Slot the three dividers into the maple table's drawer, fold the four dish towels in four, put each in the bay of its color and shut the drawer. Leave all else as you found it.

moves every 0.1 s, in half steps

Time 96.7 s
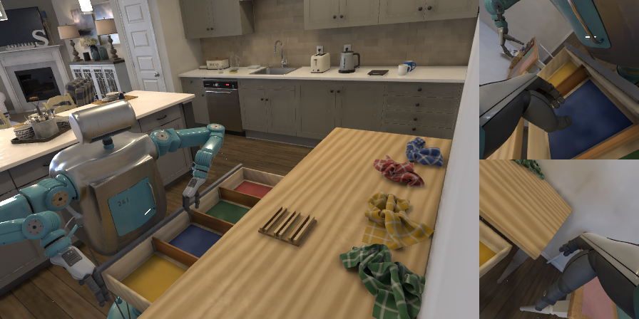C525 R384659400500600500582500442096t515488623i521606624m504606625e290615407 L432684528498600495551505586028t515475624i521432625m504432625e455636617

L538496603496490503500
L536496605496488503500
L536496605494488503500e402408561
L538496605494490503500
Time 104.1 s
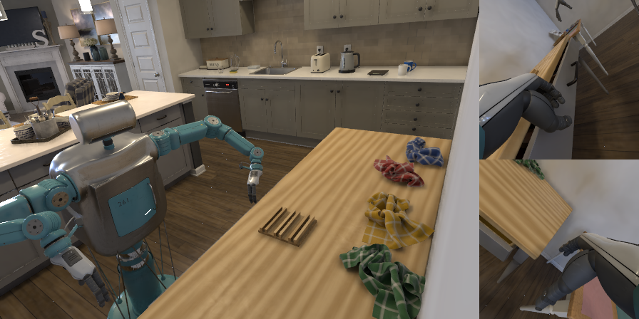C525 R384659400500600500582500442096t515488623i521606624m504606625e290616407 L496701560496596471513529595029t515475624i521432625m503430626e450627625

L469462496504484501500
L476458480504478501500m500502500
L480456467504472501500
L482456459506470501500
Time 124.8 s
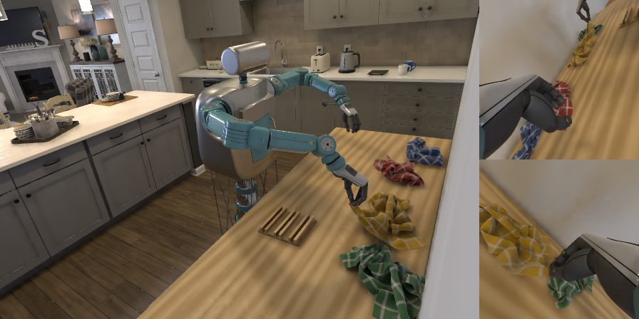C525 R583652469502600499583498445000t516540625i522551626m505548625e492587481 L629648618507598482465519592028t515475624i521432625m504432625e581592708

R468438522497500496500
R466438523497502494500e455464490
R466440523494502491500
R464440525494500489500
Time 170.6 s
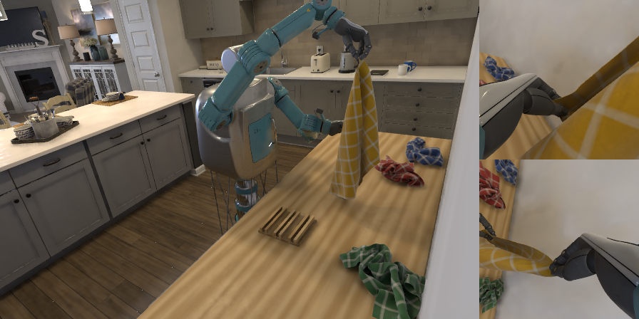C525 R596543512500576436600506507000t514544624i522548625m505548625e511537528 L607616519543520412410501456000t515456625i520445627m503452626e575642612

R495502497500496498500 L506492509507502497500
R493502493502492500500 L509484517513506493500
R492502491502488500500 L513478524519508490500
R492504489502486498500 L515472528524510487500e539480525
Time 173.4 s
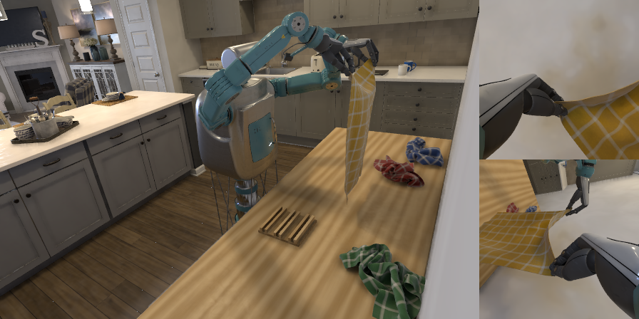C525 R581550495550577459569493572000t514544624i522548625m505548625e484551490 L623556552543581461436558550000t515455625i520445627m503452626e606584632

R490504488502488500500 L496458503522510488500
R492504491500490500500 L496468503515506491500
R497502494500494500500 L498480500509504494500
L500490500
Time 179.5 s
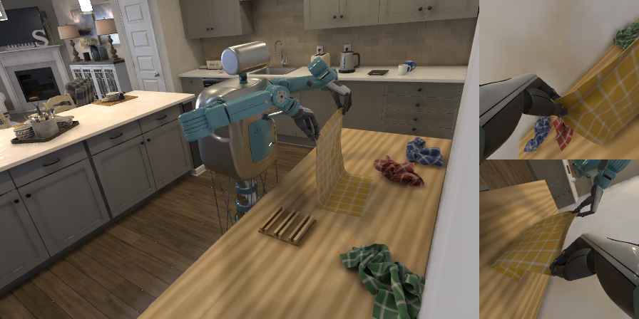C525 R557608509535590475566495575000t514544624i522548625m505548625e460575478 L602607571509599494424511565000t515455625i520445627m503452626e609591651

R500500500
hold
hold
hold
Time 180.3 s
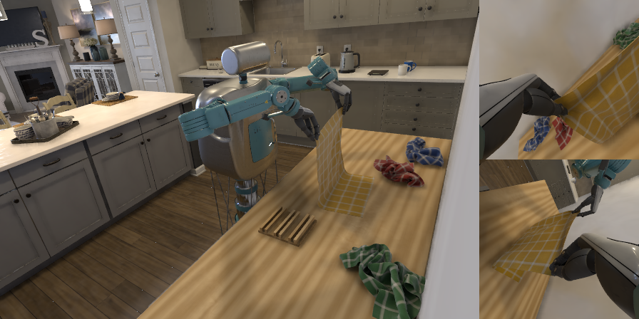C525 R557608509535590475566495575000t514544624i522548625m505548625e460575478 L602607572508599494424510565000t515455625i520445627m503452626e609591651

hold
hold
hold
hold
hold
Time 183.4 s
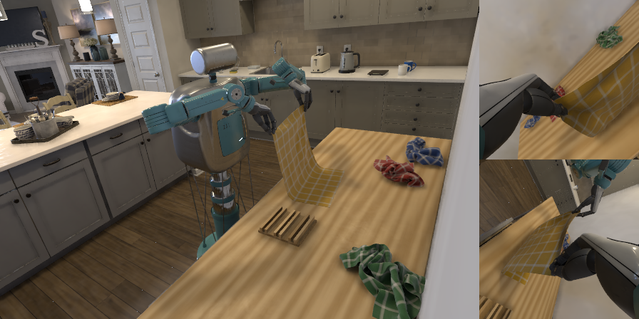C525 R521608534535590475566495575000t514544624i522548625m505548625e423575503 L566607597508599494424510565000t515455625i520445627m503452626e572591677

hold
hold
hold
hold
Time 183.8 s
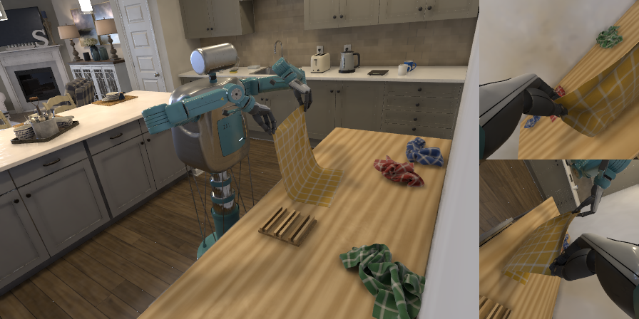C525 R521608534535590475566495575000t514544624i522548625m505548625e423575503 L566607597508599494424510565000t515455625i520445627m503452626e572591677

hold
hold
hold
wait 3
R500506502 L499506504
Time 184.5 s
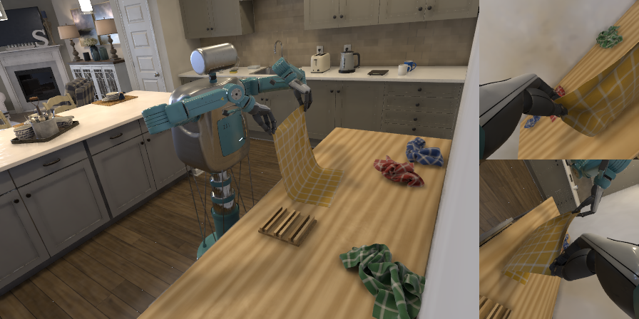C525 R521608534535590475566495575000t514544624i522548625m505548625e423575503 L566607597508599494424510565000t515455625i520445627m503452626e572591677

R503512506500498500500 L497514507500498502500
R506524511500494502500 L494526513503496504500
R509532515500494502500 L492534520503494506500
R511538516503494504500 L490540522503492506500
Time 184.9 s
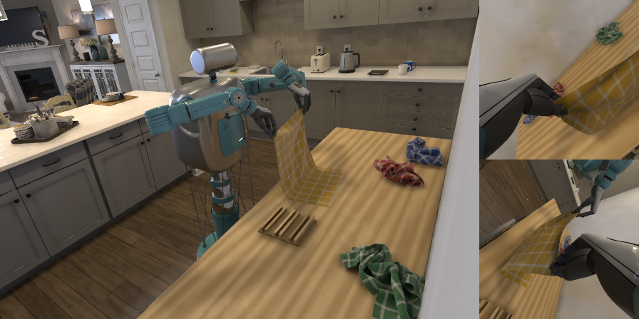C525 R522613536535590476564495577000t514544624i522548625m505548625e425576503 L564612600506600496422508563000t515455625i520445627m503452626e572593679

R512540518503492504500 L490542522503492506500
R512540518502492502500 L492544522503492506500
R513540516502492502500 L494542520503494506500
R514540512500494502500 L497540517503494504500
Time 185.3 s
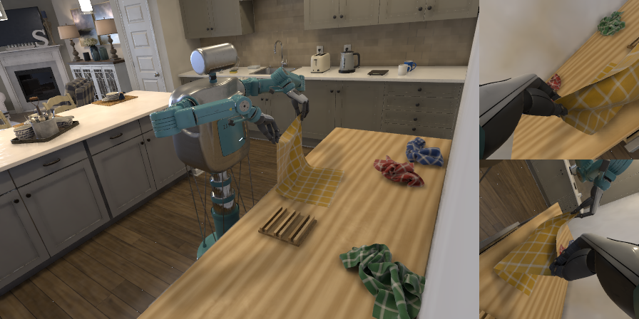C525 R525622540535592480559495580000t514544624i522548625m505548625e430579502 L563621604502600498419503558000t515455625i520445627m503452626e571598682

R518538509500494502500 L500540512503494504500
R521536504e525504501 L507540507503496504500
R524536499500496500500 L513536502502498502500
R525534493 L520534498502498502500
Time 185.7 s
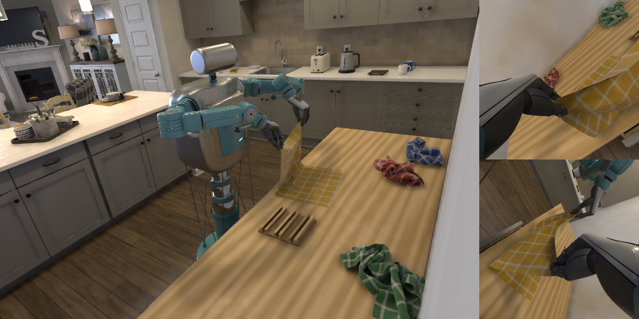C525 R529630541535592481557496582000t514544624i522548625m505548625e435580502 L564629606501600500417501556000t515455625i520445627m503452626e571602685

R529534490502498500500 L523534494
R532532486 L528534487500498500500
R535532483 L532532484
R535530483 L533532483
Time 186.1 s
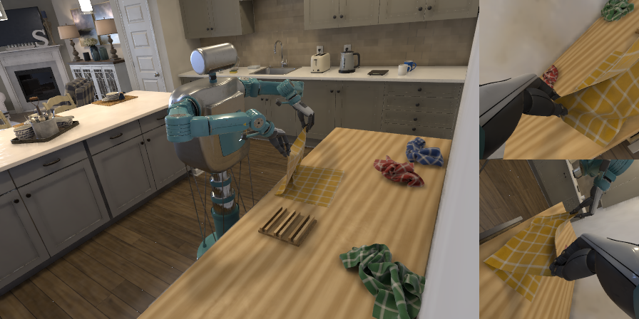C525 R535636539535592482556495583000t514544624i522548625m505549625e441585503 L569636604500600500416500555000t515455625i520444627m503452626e570605686

R535530483 L533530483
R535532481 L533532483
R533534481 L532532484e499506496
R532534484 L532534484500500500500
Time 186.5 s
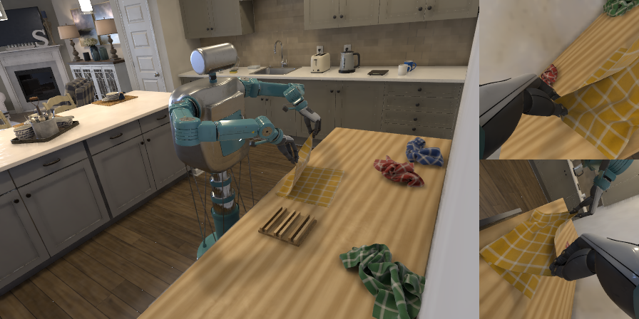C525 R543644534535592482556495583000t514544624i522548625m505549625e447589504 L577644600500600501416500555000t515455625i520444627m503452626e570608685

R532532484 L532534484
R532534484 L530536484500500502500
R532536484e530518510 L528536487
R530538484 L526536487
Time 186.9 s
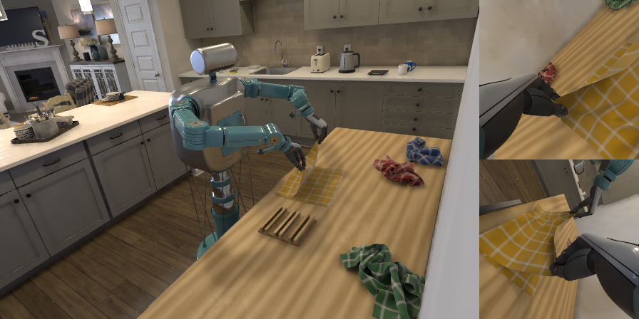C525 R550651531535592482556495583000t514544624i522548625m505549625e453594506 L583651597499600501416498555000t515455625i520444627m503452626e569611683

R530538486498500498500 L526538487500500502500
R528538487 L526540487
R528538485 L526540487500500502500
R528540487500500498500 L524540487500500502500
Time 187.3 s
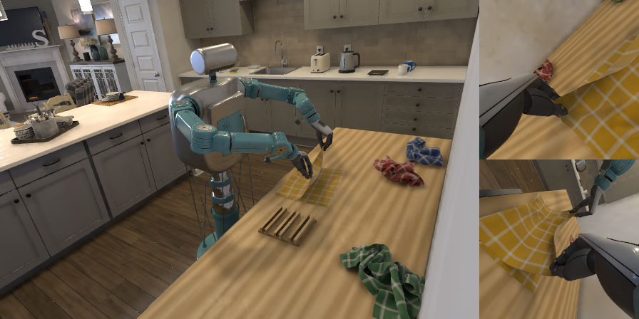C525 R555658528535592482556495583000t514544624i522548625m505549625e459600508 L588658594497600502416497555000t515455625i520444627m503452626e569614680

R526542487 L524538487500500502500
R526542487498500498500 L524540487500500502500
R526540487 L522542490503500504500
R526540487499500496500 L520542490503500504500
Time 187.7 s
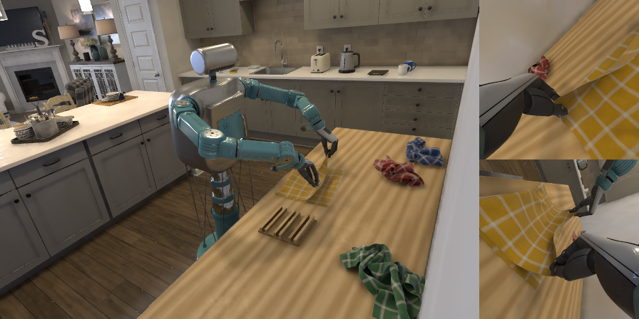C525 R562668525536591481556495583000t514544624i522548625m505549625e465607513 L593668591495600503417494555000t515455625i520444627m503452626e568617677

R524542487499500496500 L522540490501500504500
R522542488 L520540490501500504500e497508482
R520538490498500498500 L517538493e497506482
R515528493 L513528493500500502500
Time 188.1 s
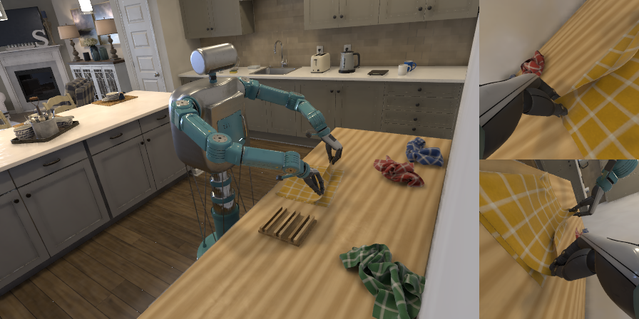C525 R567677522538591481555495583000t514544624i522548625m505549625e470614518 L598677589492600504417491555000t515455625i520444627m503452626e567619673

R509518494 L507520497
R504508497500502498500
R502504500
hold
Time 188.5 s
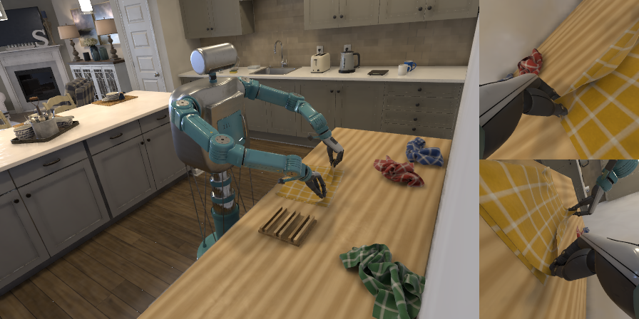C525 R568679521538590480556495583000t514544624i522548625m505549625e472616520 L599679589491600504417490555000t515455625i520444627m503452626e566620671

L500500500
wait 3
R502498500
hold
hold
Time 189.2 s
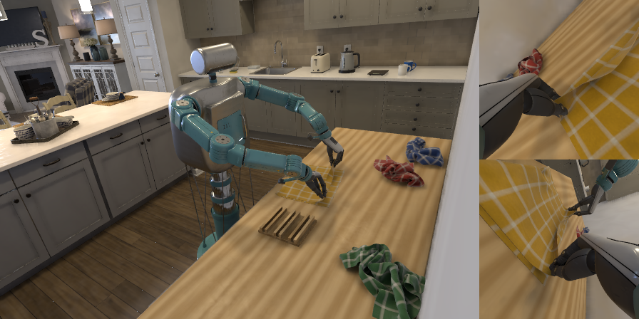C525 R568679521538590480556495583000t514544624i522548625m505549625e472616520 L599679589491600504417490555000t515455625i520444627m503452626e566620671

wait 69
R500502498500498500500 L502502498502500502500
R500504498 L504504497503500506500
R502506498498498502500 L504506497506498511500
R503508495 L506508497509498515500
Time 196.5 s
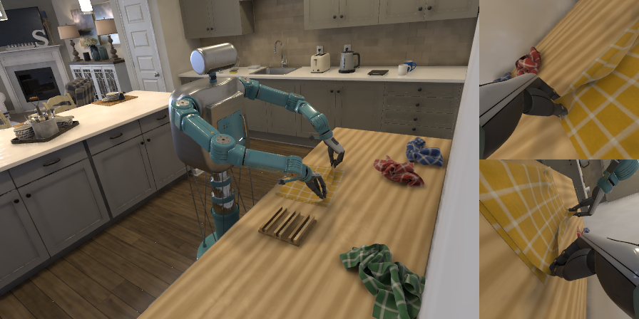C525 R568680521538590480555495583000t514544624i522548625m505549625e473616521 L599680588487599507417485554000t515455625i520444627m503452626e566620669

R505510495501498504500 L507510495509498517500
R505512493501496504500 L507510495510496519500
R505512493 L507510495512496518500
R505510495501498504500 L507512495512496518500
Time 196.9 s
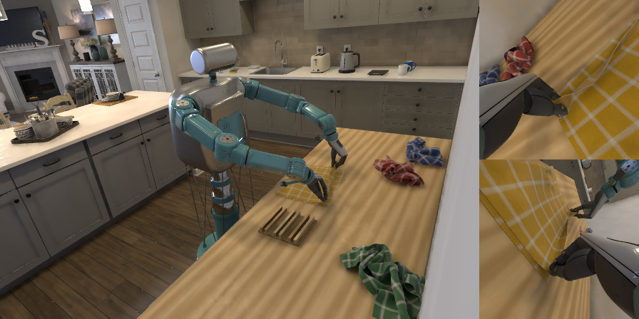C525 R569682520537591481553496584000t514544624i522548625m505549625e477617525 L600682588474596514419471550000t515455625i520444627m503452626e565619661

R503510495499498504500 L507512495510498519500
R503508495498498502500 L505510495509498517500
R503508495500498502500 L504508497506498511500
L502504498503498506500
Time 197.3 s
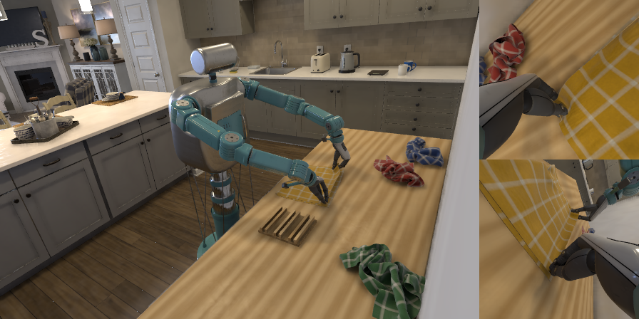C525 R570684519535592481552497585000t514544624i522548625m505549625e481617530 L601684587463591519422458547000t515455625i520444627m503452626e563618651

L502502500502500502500
hold
L500500500500500500500
hold
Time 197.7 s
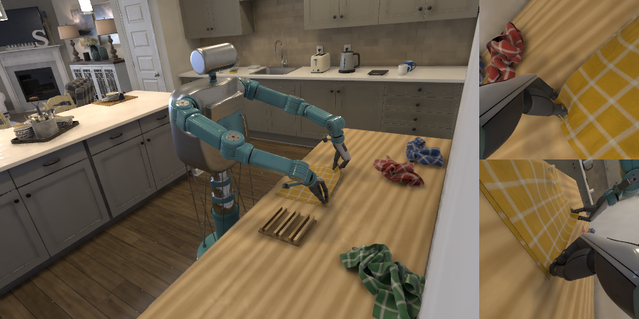C525 R570684519535592482552497585000t514544624i522548625m505549625e482617531 L601684587462590520423457546000t515455625i520444627m503452626e563618649

hold
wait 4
Rm500494497
Rt503510496i499496498m500499498 Lt501488496i500511496m501502498
Rt502495500i500508501m499506499 Lt500505499i501499498m500489500
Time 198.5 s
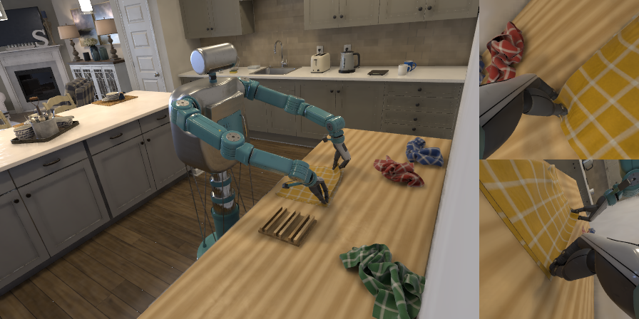C525 R570684519535592482552497585000t514544624i522549625m505549625e482617531 L601684587462590520423457546000t515455625i521444627m503452626e563618650

Rt502487500i501516501m500517500 Lt500516500i501489499m500483500
Rt501480500i500514500m500515500 Li500486500m501485500
Rt500483500i499513499m500515500 Lt500518499i500489499m501487499
Rt500491500m500507500 Lt500509499i500496499m501494499
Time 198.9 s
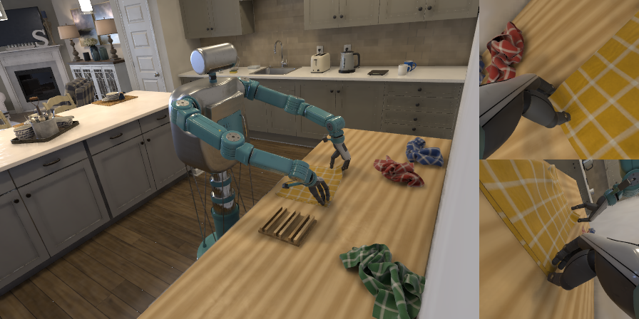C525 R570684519535592482552497585022t515528624i522565625m504566625e482617531 L601684587462590520423457546021t515470625i521433626m504435625e563618650

Ri499504500m500503501
hold
Rm500499500
Rt500501500
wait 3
R500496500 L502494498500500498500
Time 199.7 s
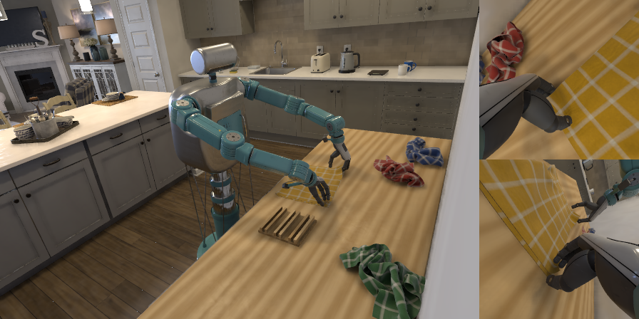C525 R570684519535592482552497585028t516525624i521569625m504568625e482617531 L601684587462590520423457546028t515475624i521432625m504432625e563618650

R500490498 L506488497497500496500
R499478496 L513478495494500491500
R497468494 L517470493493502487500
R493462495500500502500 L513464495491508485500
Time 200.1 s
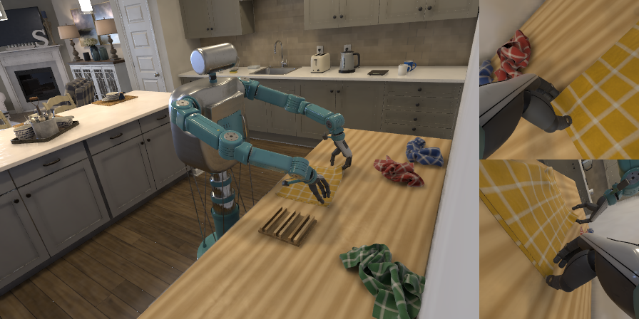C525 R570680518535592482552497585028t516525624i521569625m504568625e480616527 L603680586467593517420463548028t515475624i521431625m504432625e564616652

R487462498503500504500 L508462499489512484500
R484460501503500506500e480470467 L503460506486518482500
R478462502503500506500 L500460508486522480500e516490560
R476462501503500506500 L498462511486524482500e514488561
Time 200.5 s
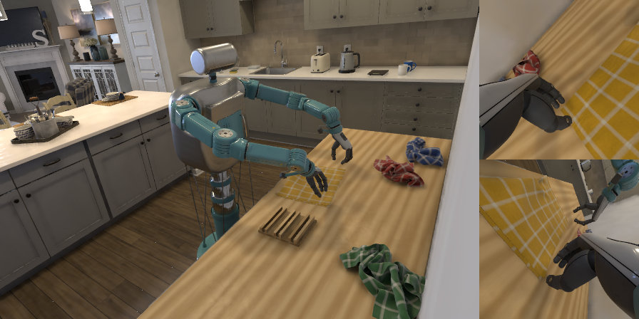C525 R566672518531593483552498585028t515525624i521569625m504568625e475610520 L605672586482598511423479561028t515475624i521431625m504432625e567615663

R476460501503500507500 L498462511486524482500
R478462502503500507500 L496464511486522482500
R480464502503498506500 L498464509487520484500
R484474501503498504500 L499474506490516488500
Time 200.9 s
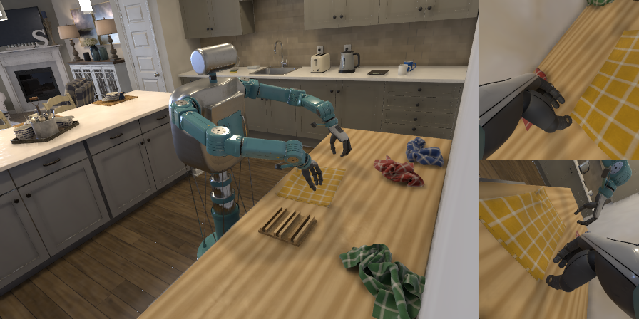C525 R561664518527595485552498585028t515525624i521569625m504568625e470605515 L605664588496600503433495574028t515475624i521431625m504432625e569613674

R490484500503500504500 L501484504493510493500
R496494499 L500494502497506496500
hold
L500500500500500500500
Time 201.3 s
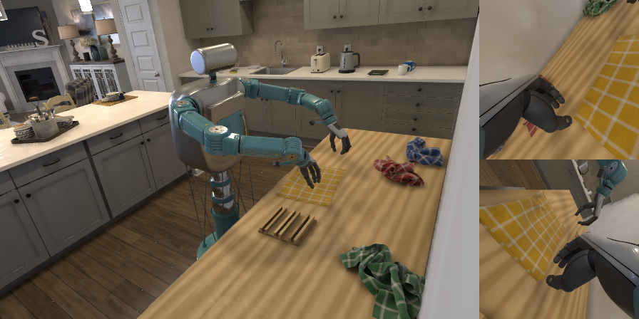C525 R560662519526596486552498585028t515525624i521569625m504568625e469604514 L605662588500600500436500577028t515475624i521431625m504432625e569613677

hold
R500500502t500499500i500501500m500501500 Lt500501500i500499500m500499500
R498500513 L500502500500504500500
R495500525500498502500 L500502498500510498500
R491502549503498504500 L499504496500520498500
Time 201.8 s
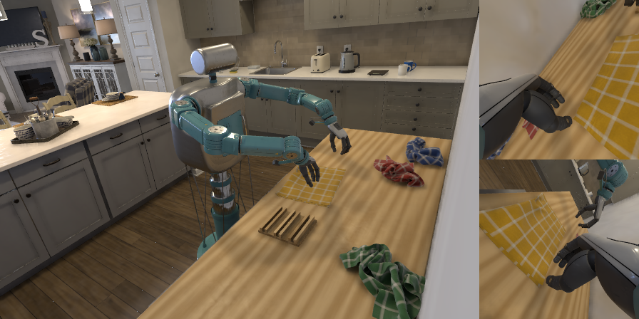C525 R559662522525596487552498586030t515525624i521569625m504569625e469603514 L605662588501600500441501580030t515475624i521431625m504431625e569613677

R491502569503498506500e497488496 L499506496500528498500
R489504580503498507500e502484500 L499508496499532496500
R487504584503498507500 L499508494499534496500
R486504586503496507500 L499508494499534496500
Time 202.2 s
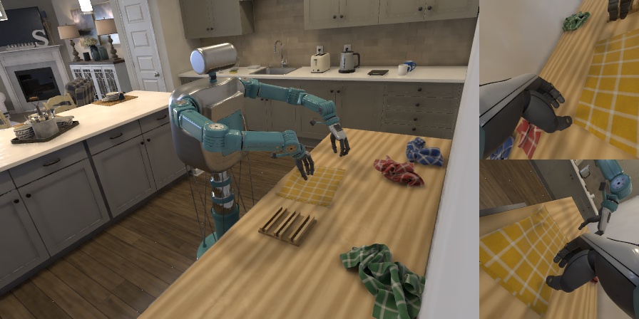C525 R557663540520597489551499586030t515524624i521570625m504569625e469601514 L605664587503600499462502592030t515476624i521431625m504431625e569613677

R486502588504496509500 L499508494499534496500
R488502588504496509500 L499508494499534494500
R488504586503496507500e521486514 L499508494499534494500
R486504586503498507500 L499508494499534496500
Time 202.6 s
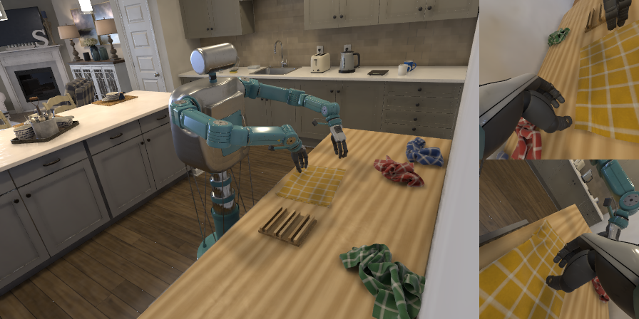C525 R554664558514599492548500588030t515524624i521570625m504569625e472599516 L605665585507600497486504599030t515476624i521431625m504431625e569614675

R487504584503498507500 L499508494501534496500
R492504585505496507500 L497510496501534496500
R498508584503498507500 L499512496501532496500
R505512580503498507500e544500540 L499516496501530496500
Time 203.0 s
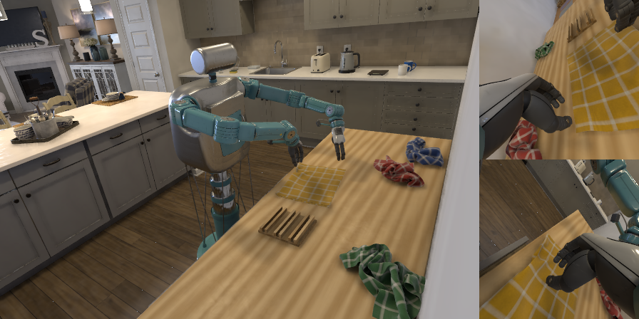C525 R553665577509599495547501588030t515524624i521570625m504569625e479598521 L604667584509600496510503599030t515476624i521431625m504431625e568615671

R515516579503498507500e546504548 L500518498503528495500
R522520575501500508500 L500522500503528495500
R528522574501500508500 L500522500503526493500
R530522574501500506500 L498526500503524493500
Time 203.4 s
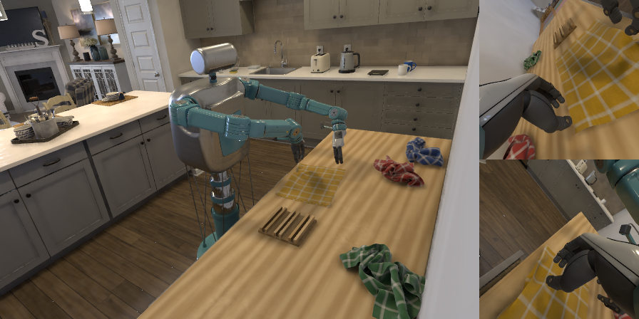C525 R558669593503600496546502589030t515524624i521570625m504569625e489600533 L604672584512599496530500595030t515476624i521431625m504431625e567617666

R530522572501500506500 L498524500503524495500
R526524562501500504500e526540562 L500524500503522495500
R522524553501500504500e517548556 L500522500504518497500
R515524536e508544543 L500522500504512497500
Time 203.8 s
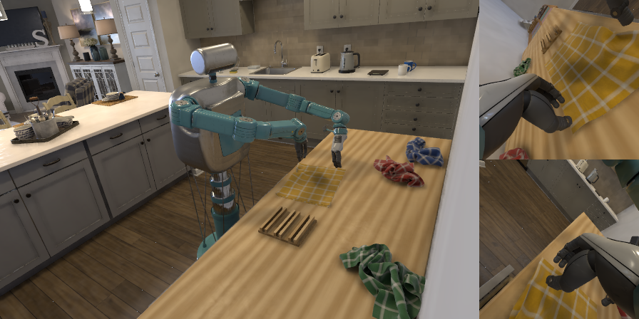C525 R563674605499600497546503589030t515524624i521570625m504569625e495608547 L604677584514599496544498590030t515476624i521431625m504431625e566618660

R510526520500500502500e500536531 L500522500502506498500
R504528509e496532519 L498522500
R501528504e494528511 L500522500500502500500
R500526500e493524507 L502520500
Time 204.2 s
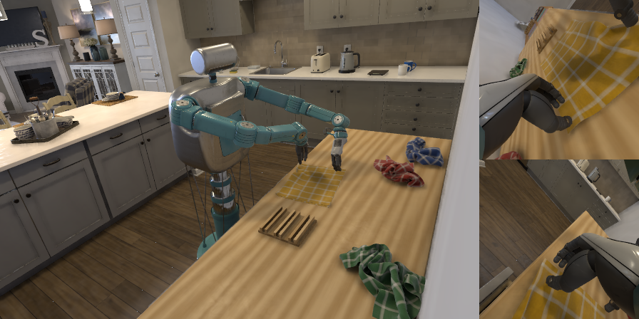C525 R564680607498600497546503589030t515524624i521570625m504569625e495615552 L604682584515599496546497589030t515476624i521431625m504431625e564619657

R500524500e495520507 L500518498
R500518500e497512507 L500512500
R500512500 L500508500
L500504500
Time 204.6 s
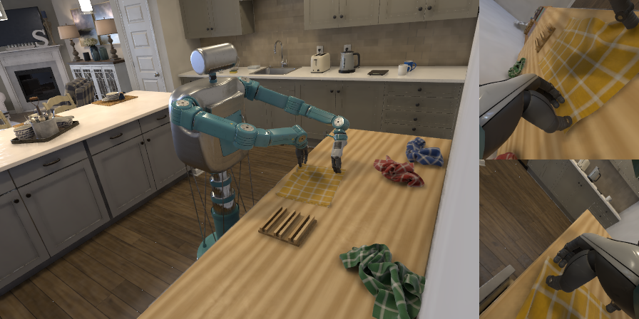C525 R564684607498600497546503589030t515524624i521570625m504569625e495618554 L604684584515599496546497589030t515476624i521431625m504431625e564620656

hold
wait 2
R500504500 L500502500
R500506500 L500504500
R500506500 L500504500
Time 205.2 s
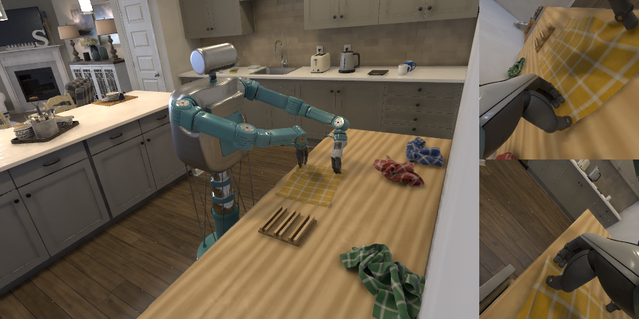C525 R564684607498600497546503589030t515524624i521570625m504569625e495619554 L604685584515599496546497589030t515476624i521431625m504431625e563621655

R500506500 L502504500
R500508500 L502506500
R500508500 L500506498
R500506500 L500506500
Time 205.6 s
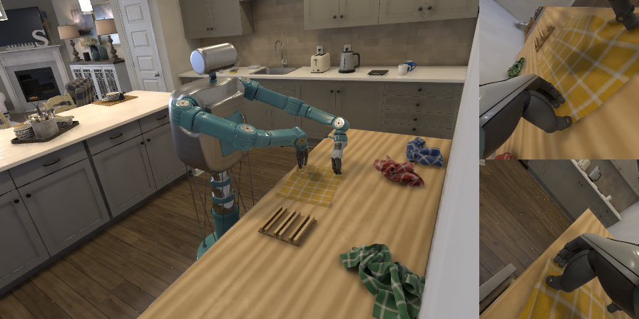C525 R564686607498600497546503589030t515524624i521570625m504569625e494619555 L604686584515599496546497589029t515476624i521431625m504431625e563621654

R500506500 Lt500498500
Lt500494499i500502500m500502500
hold
L502506502
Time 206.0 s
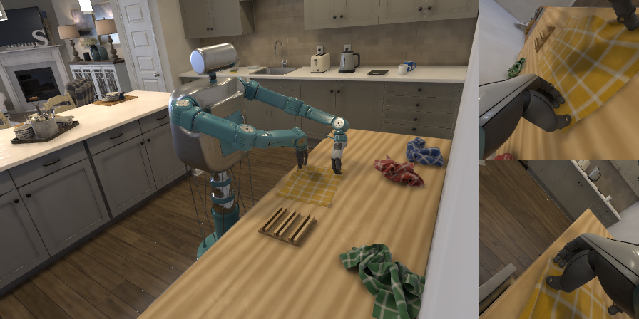C525 R564686607498600497546503589029t515524624i521569625m504569625e494620555 L604686584514599495546497589025t516472624i521432625m504432625e563621654

Lt500499500
Lt500501500
Rt500502500i500498500m500498500
R502504498t500504500i500495500m500496500 Lt500495499i499504499m500502499
R502506498m500496500 Lt501489498i499508499m500504499
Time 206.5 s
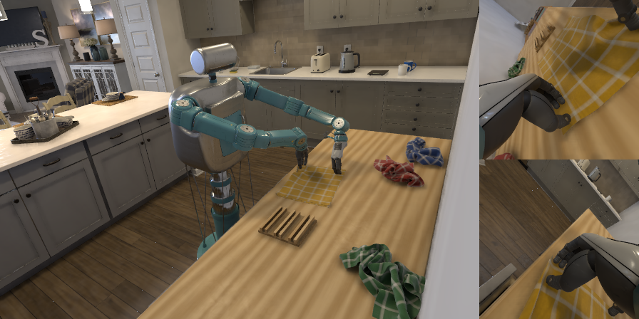C525 R564686607499600497546503589026t515526624i521567625m504567625e494620555 L605686584514599495546498589022t516470623i521434624m504433625e563621654

R500506498t500504500i500495500m500496500 L500508502t501487497i499508498m500505499
Rt500503500i500495500m500496500 Lt501490497i500507498m500504499
R500508498t500503500i500495500m500496500 Lt500493498i500505499m500504499
Rt500503500i500495500m500496500 L502506502i500504500
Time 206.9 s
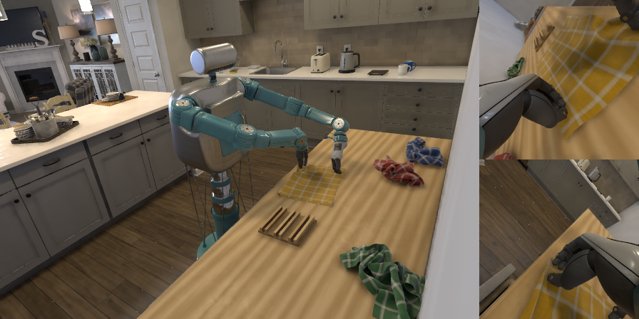C525 R564686608499600498546503589016t516530624i521561625m504562625e494620555 L604686584515599495546497589002t517457620i520442622m504438623e563621654

Rt499503500i500495500m500496500 Lm500503500
R499506496t499504500i500495500m500496501 L502506502t500497500i500503500m500503500
Rt500504500i500495500m500496501 Li500503499
R502500500500500500500t500504500i500495500m500496500 L502502500500500500500t499510504i501494503m500498502
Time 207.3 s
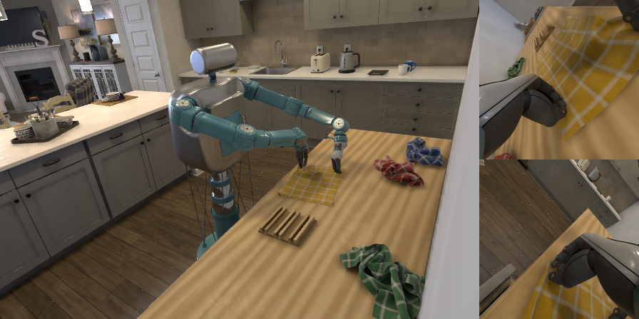C525 R564686608499600498546503589007t515534624i521556626m504557625e494620555 L605686584515599495546497589000t516456620i520444623m504442623e563621653

Rt500504500i500495500m500495500 Lt499506504i501497503m500501502
Rt500504500i500494499m500495500 Lt499504503i501498502
R500502500t500504500i500494499m500495500 L500504500t500498501i500501501m500504500
Rt500504500i500495499m500495500 Lt500496500i500502501m500505500
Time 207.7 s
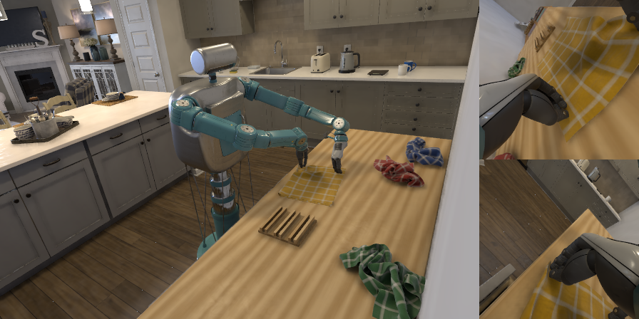C525 R564686608499600498546503589000t515538624i521550625m504551625e494620555 L605686584514599495546498589002t515461624i521445624m504443625e563621653

Rt500505500m500495500 Lt500496500m500505500
Rt500506500 Lt500496500i500503501m500505500
Rt500507499 Lt500495500i500504500m500505500
Rt501508499 Li500505500m500505500
